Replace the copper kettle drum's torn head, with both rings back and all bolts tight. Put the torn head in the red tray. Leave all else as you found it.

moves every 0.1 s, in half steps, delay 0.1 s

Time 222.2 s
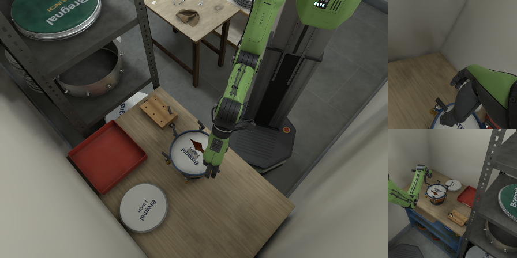C563 R522722329500600500458500409069t515505625i524589626m506590625r490540566e552693419

Rt500512500i500490500m500488500
Rt500510500i500488500m500488500
Rt500509500i500488500m500488500
Rt500509500i500492500m500489500
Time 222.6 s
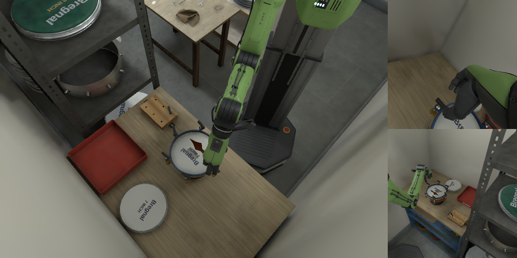C563 R522722329500600500458500409039t515519625i524574626m506574625r490540566e552693419

Rt500503500i500494500m500495500
Rt500504500m500497500
Rt500503499i500497499m500498499
Rt500508498i500496499m500495499r500500498
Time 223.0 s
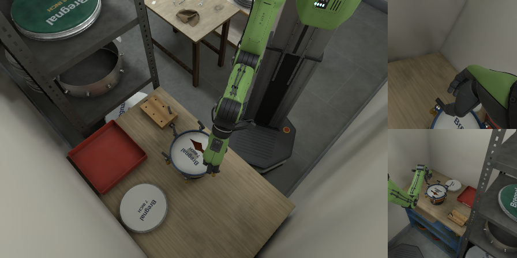C563 R522722329500600500458500409025t515526625i524566626m506566626r490540566e552693419

Rt500502500i501500500m500499500r500500499
Ri500501500
Rr500500501
Rm500501500
hold
R500504500
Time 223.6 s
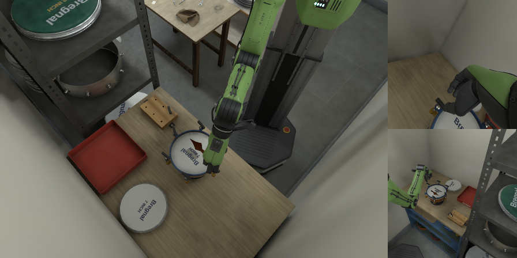C563 R522722329500600500458500409021t515529625i524565625m506565625r490540566e552693419

R500524500
R500548500
R500556500500498500500
R500548500
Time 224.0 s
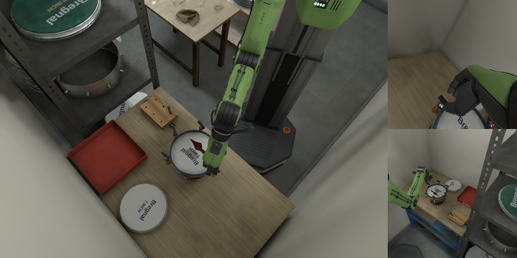C563 R522729329500600500458500409022t515529625i524565625m506565625r490540566e553694419

R500528500
hold
hold
hold
Rt500506500i500496500m500495500
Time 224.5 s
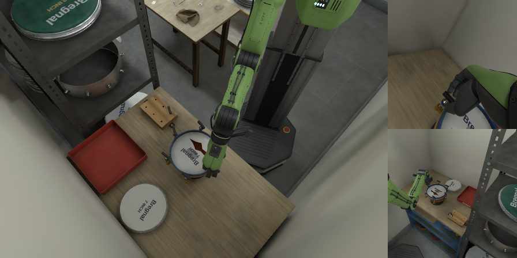C563 R522734329500600500459500409022t515529625i524565625m506565625r490540566e553694420

hold
Rt500506500i500496500m500495500
Rt500505500i500496500m500495500
Rt500505500i500496500m500495500
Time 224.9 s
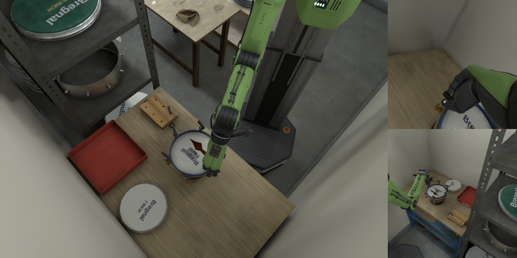C563 R522734329500600500459500409011t515534625i524561625m506560625r490540566e553694420

Rt500500499i500496500m500495500
Rt500503499i499500500m500499500
Rt501508497i499499499m500498498r500500499
Rt501514496i499497499m500497498r500500497
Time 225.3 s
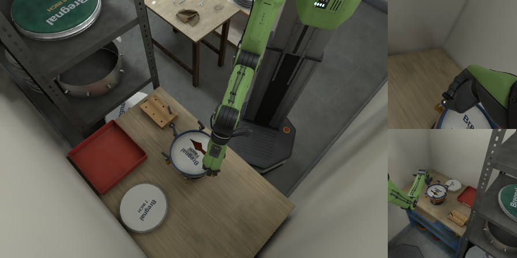C563 R522734329500600500459500409008t515535625i523559625m506557626r490540566e553694421

Rt501513496i500495498m500495497
R500494500r500500497
R500486500r500500497
R499462498
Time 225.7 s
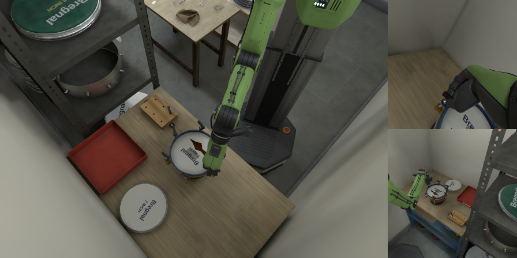C563 R522733329500600500459500409006t515537624i524559625m507557625r490540562e553694420

R499432498500502500500r500500497
R495416504500504500500
R487422516501510497500r500501497
R472450534505518496500
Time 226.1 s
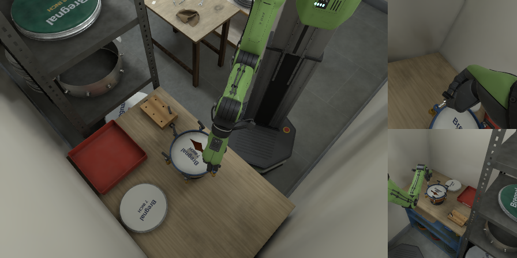C563 R521719329500600500457500410006t515537624i524559625m507557625r490540559e552693419

R452484549507528495500
R442508562506534493500r500501499
R439514567505538496500
R441512566505538496500
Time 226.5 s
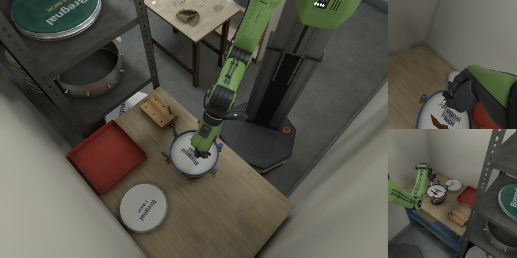C563 R511716340504600503439505421006t515537624i524559625m507557625r490542557e545693423

R443506566504538499500t501511497r500501499
R445502565502536499500
R444500567503536501500
R446498567503538501500
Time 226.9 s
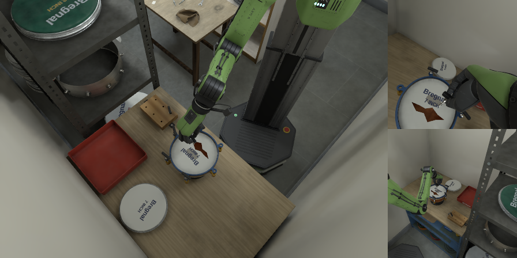C563 R500717354506600503419507441006t515537624i524559625m507557625r490543556e536693433

R448494566501538504500
R448490566499536504500
R449490563498536507500
R449498563498538507500
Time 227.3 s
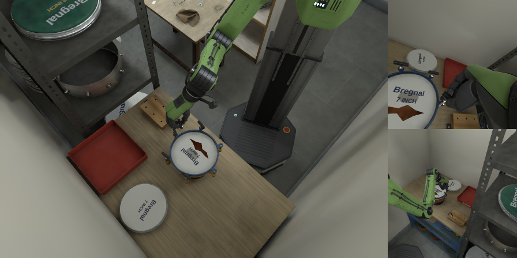C563 R489716368504600502406505466006t515537625i524559625m507557625r490543556e528691443

R446512562499538504500
R445534560499536504500
R445558560501534502500
R445572560501532502500
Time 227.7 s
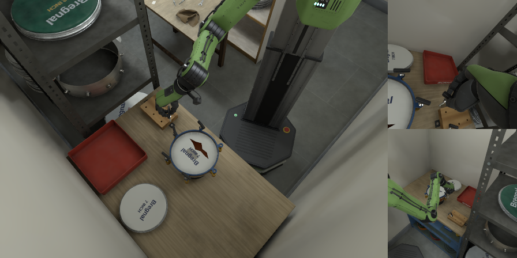C563 R477721381501600500400501492006t515537625i524559625m507557625r490543556e521688453

R449576563501530502500
R456574561501522502500
R464572552
R477566536499494503500
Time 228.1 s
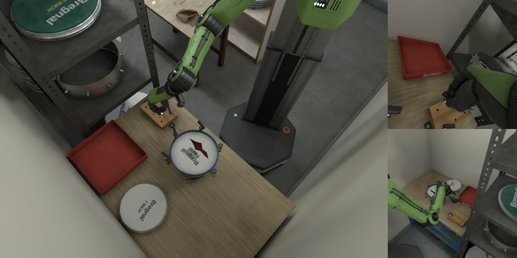C563 R467737394501600500401501511006t515537625i524559625m507557625r490543556e520686460

R492562518499478503500
R499544504500476500500
R502520499
hold
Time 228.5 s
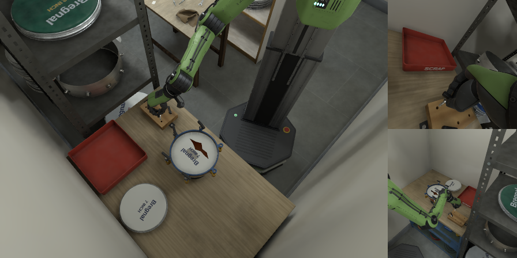C563 R465749398500600500400500499006t515537625i524559625m507557625r490543556e522687464

hold
hold
R499502503499508498500
R498508505499516496500
R497510503499520496500
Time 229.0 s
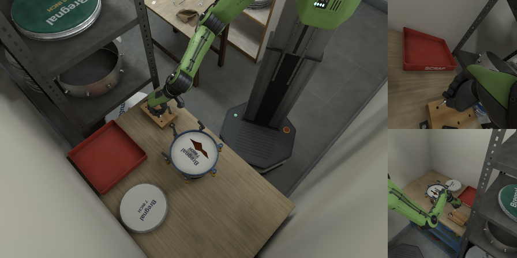C563 R465749398501600500400501501006t515537625i524559625m507557625r490543556e522687464

R497510503499520496500
R499510503499510498500
R501510502500498500500
R500510500500492500500
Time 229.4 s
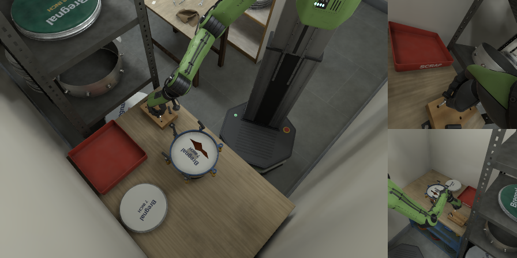C563 R465751398503600499401504513006t515537625i524559625m507557625r490543556e522688461

R500512500500492500500
R500518500500490500500
R500524500500486500500
R500528500500484500500
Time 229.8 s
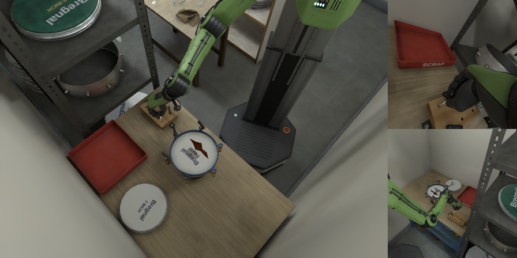C563 R465754398504600499400504507006t515537625i524559625m507557625r490543556e523688462

R500528500500484500500
R501518502
hold
hold
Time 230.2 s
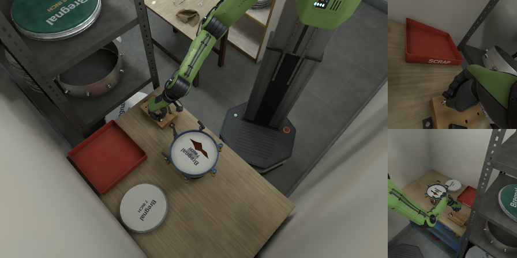C563 R465760398504600499400504497006t515537625i524559625m507557625r490543556e524689462

hold
Rt501505498i499498499m499497498
Rt499500500i500499500m500499500
Rt500499500i500501500m500501500
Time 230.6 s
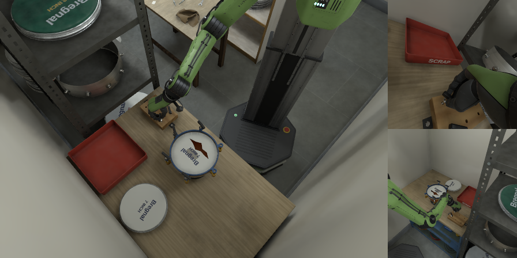C563 R465760398504600499400504497006t516537624i524559625m506557625r490543556e524689462

Rt500498500i500503500m500503500
Rt500497500i500504500m500504500
Rt500492500i500507500m500506500r500499502
Rt500494500i500504500m500505500r500499505
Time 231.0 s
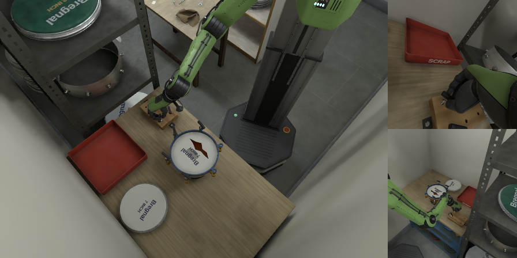C563 R465760399504600499400504497012t515534625i524562625m506560625r490543556e524689462

Ri500501501r500499505
Rr500499506
Rr500499505
R501480497501500502500r500499504
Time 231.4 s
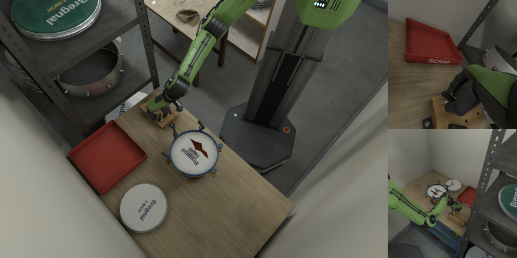C563 R465760399504600499400504497021t515529625i524565626m507565625r490541563e524689462

R502446495500502506500
R510422479500500506500
R523422458501494504500
R533426439502488499500
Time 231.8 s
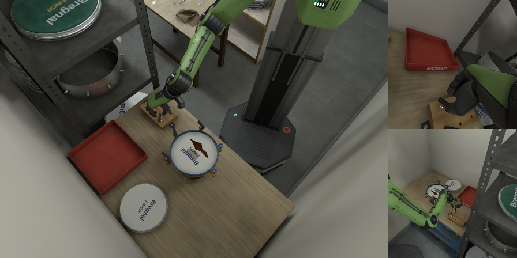C563 R466748396500600500400500496021t515528625i524565626m507565625r490540566e522687464

R539428432500484500500
R540428434500480500500
R541428438500480500500
R544436439500476500500
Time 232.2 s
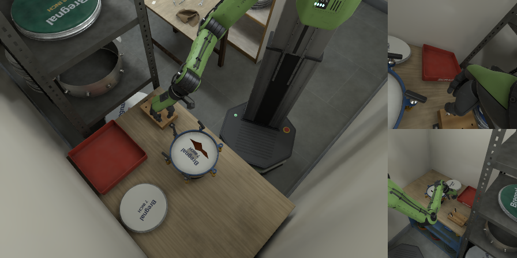C563 R474732382500600500401500484021t515528625i524565626m507565625r490540566e522688458

R545454437500470500500
R539484443500468500500
R528516456500472500500
R516540475500478500500
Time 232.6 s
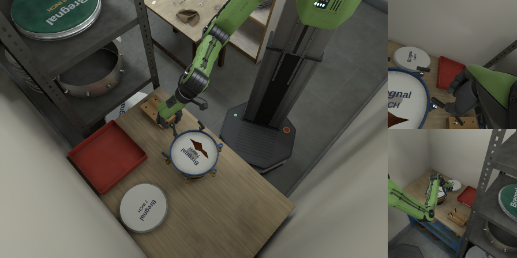C563 R481724371500600500406500466021t515528625i524565626m507565625r490540566e525690450

R507552491500484500500
R504544499500490500500
hold
R500504500
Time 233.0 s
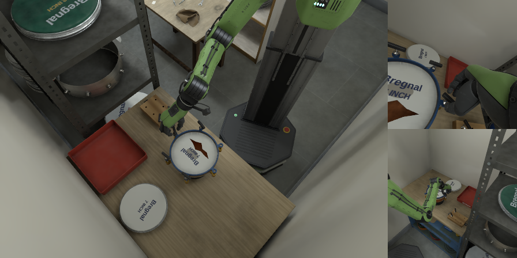C563 R483734368500600501411500454021t515528625i524565626m507565625r490540566e529692449

hold
hold
Rt500506500i500493500m500495500
hold
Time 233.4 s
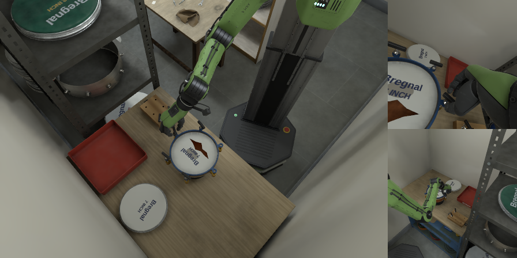C563 R483734368500600500411500454021t515529625i524565626m507565625r490540566e529692450

Rt500506500i500492499m500495500
Ri500493499m500495500
Rt500500499i500493500m500495500
Ri499500500m500495500
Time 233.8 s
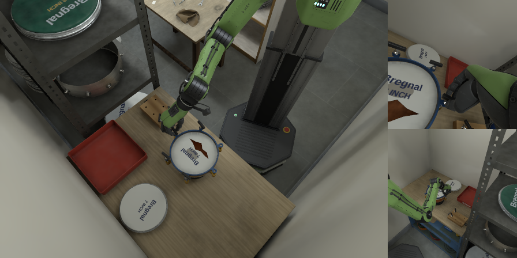C563 R483734368500600500411500454008t515534625i524555626m507558625r490540566e529692450

Ri499501499
Rt501508499i499496499m500499499
Rt501512497i499493498m500499498r500500498
Rt501514496i499491497m499497497r500500497
